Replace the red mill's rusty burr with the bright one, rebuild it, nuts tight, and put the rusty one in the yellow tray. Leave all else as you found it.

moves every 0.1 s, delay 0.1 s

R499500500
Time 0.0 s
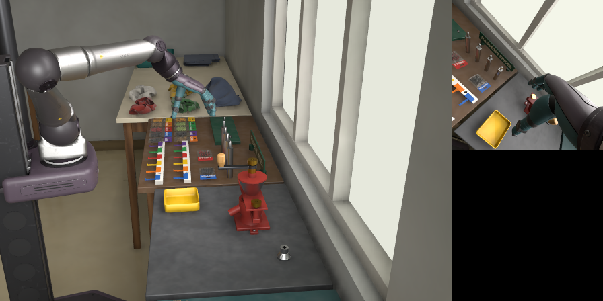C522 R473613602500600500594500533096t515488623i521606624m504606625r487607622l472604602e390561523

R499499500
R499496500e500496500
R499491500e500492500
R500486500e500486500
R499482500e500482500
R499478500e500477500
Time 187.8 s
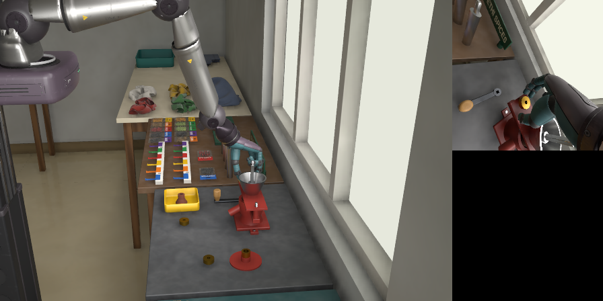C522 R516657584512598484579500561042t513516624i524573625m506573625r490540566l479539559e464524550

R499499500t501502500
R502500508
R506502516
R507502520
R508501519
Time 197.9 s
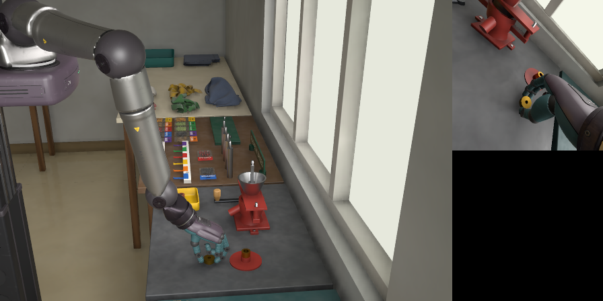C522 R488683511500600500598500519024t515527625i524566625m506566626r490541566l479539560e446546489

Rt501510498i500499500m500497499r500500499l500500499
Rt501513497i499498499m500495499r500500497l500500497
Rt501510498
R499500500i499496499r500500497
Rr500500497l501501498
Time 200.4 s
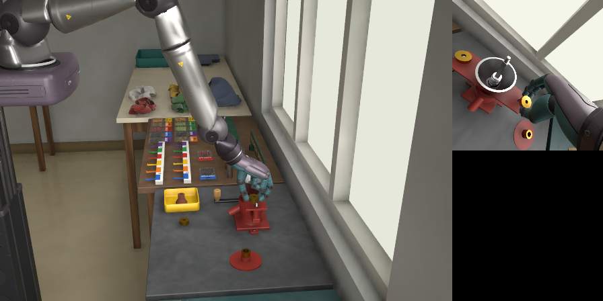C522 R519652540500600500598500518022t515529624i524566625m507566626r490543556l478542551e460519519

R502503502
hold
hold
hold
hold
R498500500499501498500
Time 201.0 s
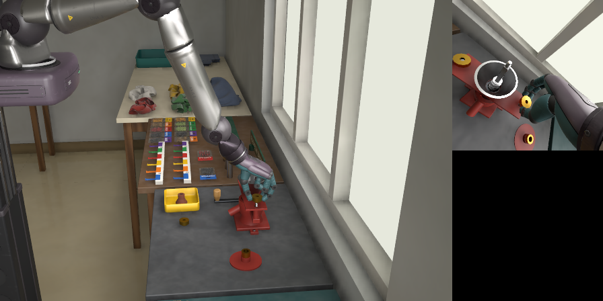C522 R520653542500600500598500518022t515529624i524566625m507566626r490543556l478542551e461521522

R497501500498502497500
R497502500497504497500
R498502500498506499500
R499503500499508500500
R499503500500509500500
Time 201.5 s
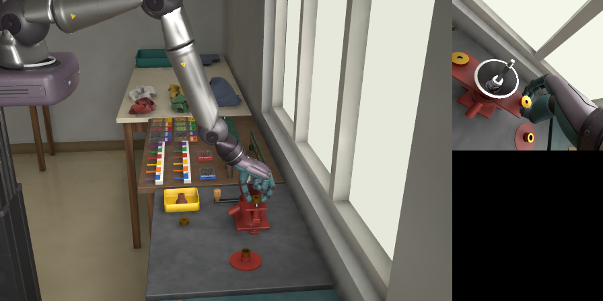C522 R520654542503600498599498513022t515529624i524566625m507566626r490543556l478542551e462521527

R499503500500510500500
R499503500500512500500
R499503500500513500500t502511497m499493497
R500501500499513499500
R500500500499509499500
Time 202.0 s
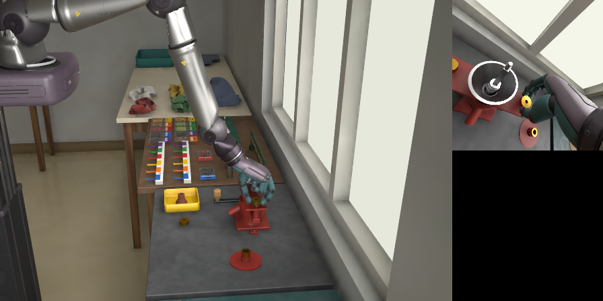C522 R520656542502600498600498497022t515529624i524566625m506566626r490543556l478542551e463521536

R499499500
R499499500500502500500
hold
hold
hold
Rt501506499i499497499m500497499
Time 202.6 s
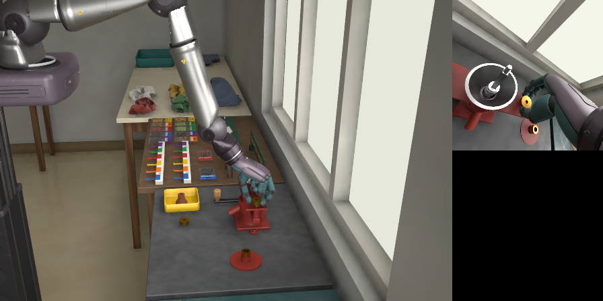C522 R520656542502600497600497490023t515528625i524566625m506567626r490543556l478542551e464521542

Rt501500500i500499500m500499500
Rt500498500i500502500m500502500
R499500499t500496500i500504500m500504500
Rt500493500i500508500m500507500r500499502l500499501
Ri500506500m500506500r500499504l501498505
Rm500503500l500499503
Rt500499500r500499506l501498505
Rr500499505l501499504
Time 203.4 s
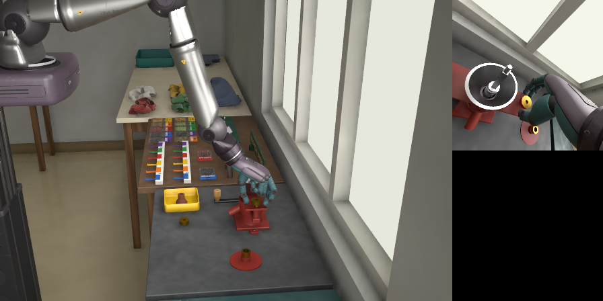C522 R520656542502600497600497490038t515520625i524573625m506574626r490542560l478540555e464521542

Rr500499505
R501499501501496500500r500500502l500500502
R505499504501488501500r500500502
R508500506502481502500l500500501
R511500507502477502500
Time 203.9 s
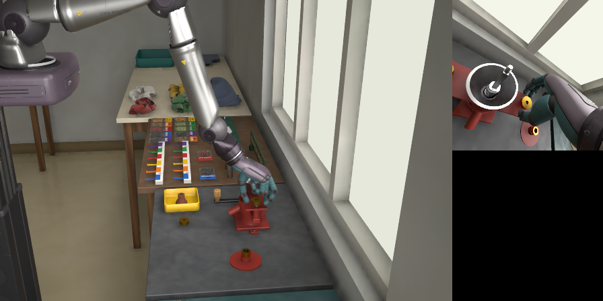C522 R521656542502600498600498495038t515520625i524573625m506574626r490541565l478539559e464522539

R511499507502480502500
R513498507
R515498506
R517498504t500507499
R517498498t499511499
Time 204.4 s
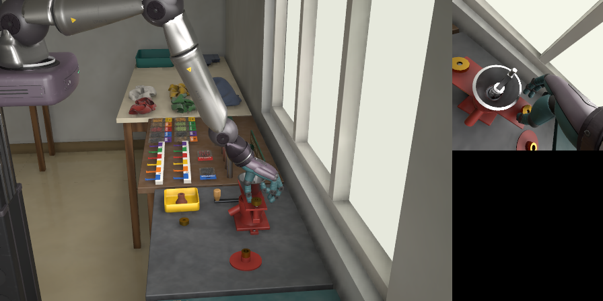C522 R525657545499600500598501518046t516512625i524573625m506574626r490541566l479539560e463525526

R516498491t497513499
R511498485t494514498
R504499481t490511498
R497499480t487506498
R489501484t489499500
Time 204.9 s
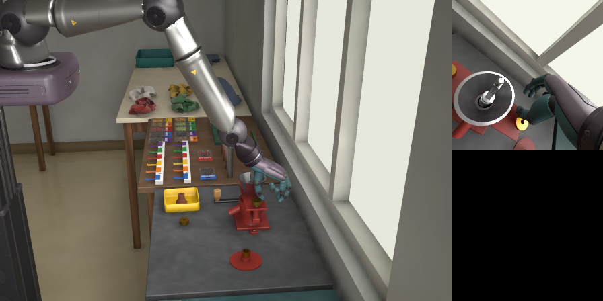C522 R531656544500600500598500518030t521528623i524573625m506574626r490541566l479539560e462527524

R484501490t492494501m501500500
R483501497t496491502
R484500503t500489502
R486500508t503490502
R489500513t505491501
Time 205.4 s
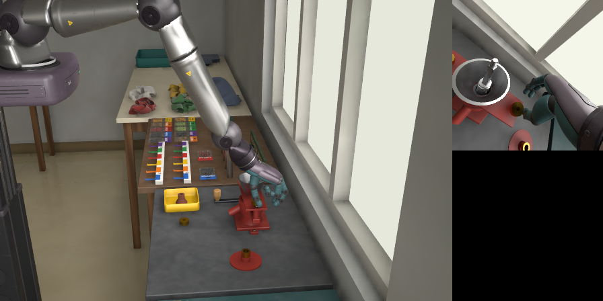C522 R526656539500600500598500518032t507527623i524573625m507574626r490541566l479539560e461526520

R495500516t508493501
R501499517t510496501
R507499515t510500501
R512499511t509505500
R515499505t506508500
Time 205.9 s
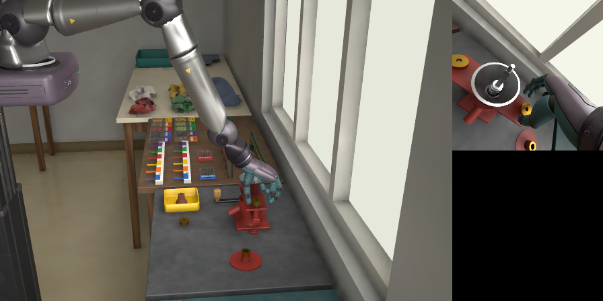C522 R524657544500600500598500519047t513511625i524573625m507574626r490541566l479539560e462525524

R516498498t503511500
R515498492t500512499
R511498486t496512499
R505499482500500499500t493509499
R499499481t491507499
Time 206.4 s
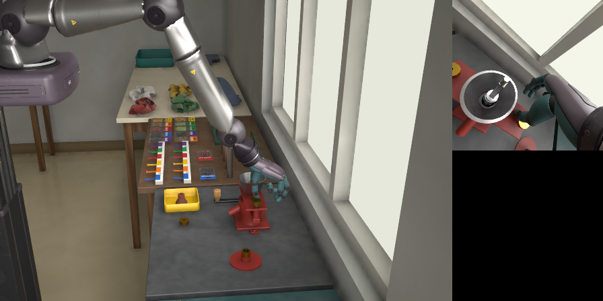C522 R529657545499600500598501518039t526519624i524573625m507574626r490541566l479539560e463527525

R492499482t489501500
R485500488t487495501
R481501495t489490502
R481502502t492486502
R484502508t497484502
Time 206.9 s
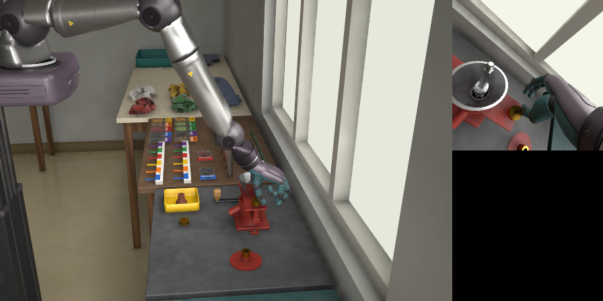C522 R528656539501600500598499518025t512533622i524573625m507574626r490541566l479539560e461526519

R489501513t501485502
R495500516t505489502
R501500517t508493501
R507499515t509499501
R512499510t508503500
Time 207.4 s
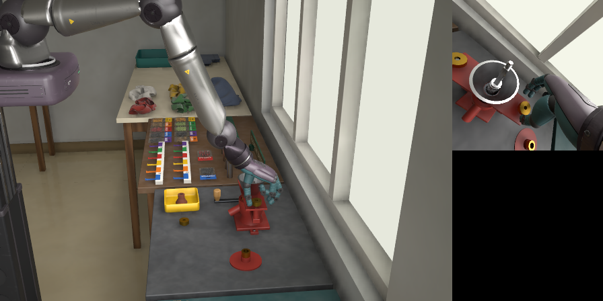C522 R524657543500600500598500519046t509512625i524573625m507574626r490541566l479539560e462525523

R514498504t507508500
R515499498t504511499
R515498491t501513499
R511499486t497514499
R505498481t493513499
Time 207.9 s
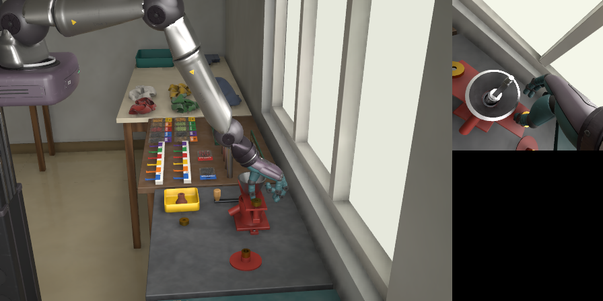C522 R528657546500600500598500518045t523513625i524573625m507574626r490540566l479539560e463527526

R499498480t491511499
R493499481t486508499
R486500486t487499500
R481501493t487492501
R481502501t491487502
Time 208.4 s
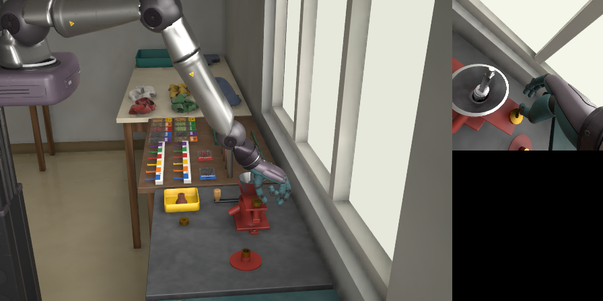C522 R529656540501600500598499518024t517535621i524573625m507574626r490541566l479539560e462527520

R483502507t495484503
R488502512t500484503
R494501516t504487503
R500500517t508492502
R506499516t510497501
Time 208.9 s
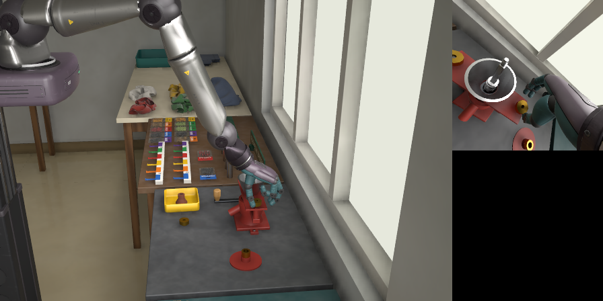C522 R524657542500600500598500518041t504517624i524573625m507574626r490541566l479539560e462525522

R511499511t511502501
R515499505t510507500
R516499498t507511500
R515499491t503514499
R511499486t499515499
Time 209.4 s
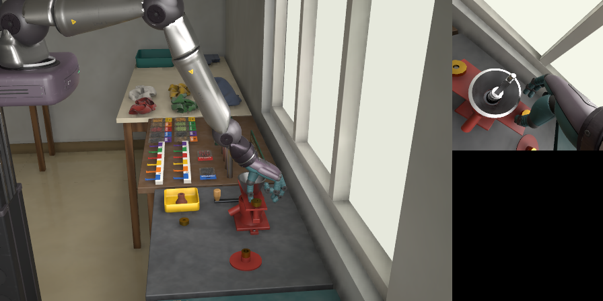C522 R527657546500600500598500518050t520509625i524573625m507574626r490541566l479539560e463527526

R505499482t495512499
R499498481t493511499
R493499481t487508499
R486499486t485500500
R481501493t486493501
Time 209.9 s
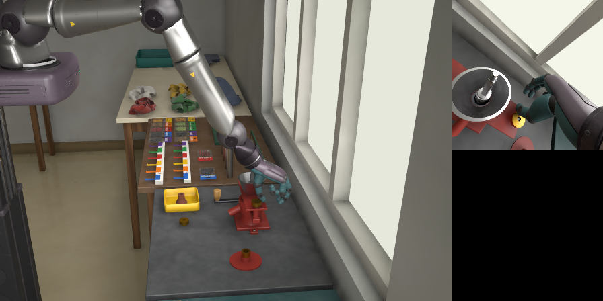C522 R530657542501600500598499518026t524532622i524573625m507574626r490541566l479539560e462528522

R478501500t489487502
R474502505t494484503
R475502508t499482503
Rt505485502e500497501
R493499503t506494501
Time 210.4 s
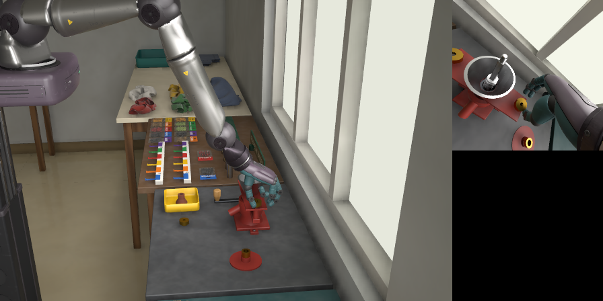C522 R522657540500600500598500518036t507522624i524573625m507574626r490541566l479539560e461525520

Rt506501501
Rt504504500
hold
R500499501
R506500506
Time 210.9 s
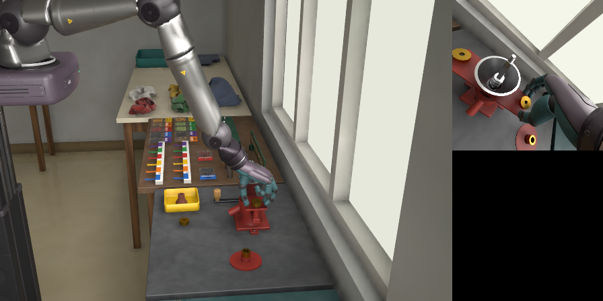C522 R520657541500600500598500518039t514519624i524573625m507574626r490541566l479539560e461524520

R512500512
R515501514
R515500514
R517499509t502506500
R519499504t501510500
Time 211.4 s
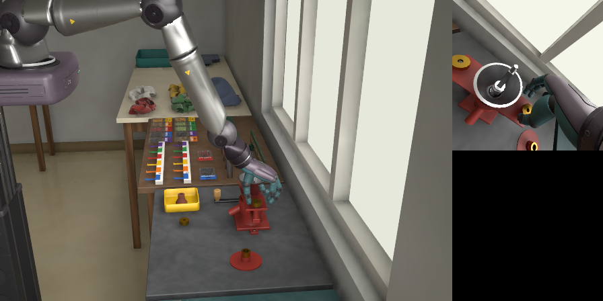C522 R524657545500600500598500518046t514513625i524573625m507574626r490541566l479539560e462526524

R519499494t499511499
R516499486t497511499
R509499480t495508499
R500499477t493505499
R491500480t493500500
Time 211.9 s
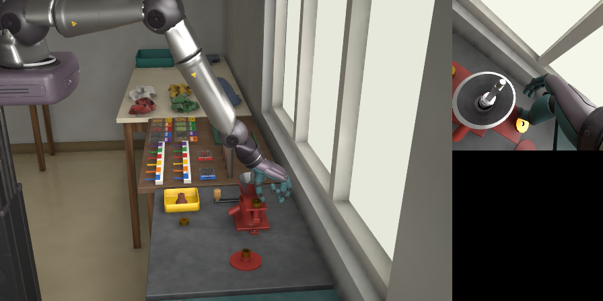C522 R531657544500600500598500518033t520526624i524573625m507574626r490541566l479539560e463529524

R484500486t495496500
R481500495t497494501
R481500502t499492501
R484500508t501492501
R488500512t504491501
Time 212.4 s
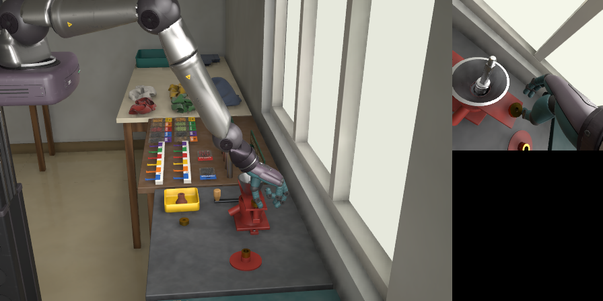C522 R527657539501600500598500518031t510527623i524573625m507574626r490541566l479539560e461527518

R492500516t506492501
R498499518t509495501
R504499518t510500501
R509499516t510504501
R515499511t508508500
